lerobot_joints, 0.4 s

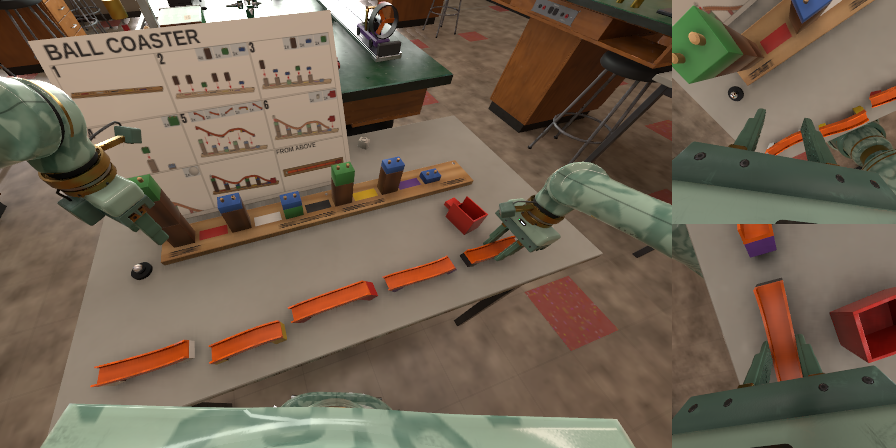R joints 61 59 -70 81 114 -89 -67, 478 -380 784, -8 23 -97, 94 33 0, 32. L joints 83 74 -73 125 125 -114 62, 396 333 961, 1 -1 -100, -43 -90 0, 50. Torso joints 295. Base. Head 1 54. Camera 156 2 1321, 59 1 -81, 2 -100 0
{"right_j1.pos": 61.4, "right_j2.pos": 59.3, "right_j3.pos": -69.8, "right_j4.pos": 80.8, "right_j5.pos": 114.2, "right_j6.pos": -89.2, "right_j7.pos": -66.6, "right_grip.pos": 29, "left_j1.pos": 83.0, "left_j2.pos": 74.3, "left_j3.pos": -72.8, "left_j4.pos": 124.7, "left_j5.pos": 125.0, "left_j6.pos": -114.1, "left_j7.pos": 62.1, "left_grip.pos": 46, "t1.pos": 295.2, "forward.pos": 0.0, "left.pos": 0.0, "turn_left.pos": 0.0, "pan.pos": 1.3, "tilt.pos": 54.1}

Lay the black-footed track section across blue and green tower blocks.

{"right_j1.pos": 66.0, "right_j2.pos": 62.5, "right_j3.pos": -69.1, "right_j4.pos": 86.0, "right_j5.pos": 118.9, "right_j6.pos": -95.9, "right_j7.pos": -60.9, "right_grip.pos": 17, "left_j1.pos": 83.0, "left_j2.pos": 74.3, "left_j3.pos": -72.8, "left_j4.pos": 124.7, "left_j5.pos": 125.0, "left_j6.pos": -114.1, "left_j7.pos": 62.0, "left_grip.pos": 46, "t1.pos": 295.2, "forward.pos": 0.0, "left.pos": 0.1, "turn_left.pos": 0.0, "pan.pos": 1.3, "tilt.pos": 54.1}
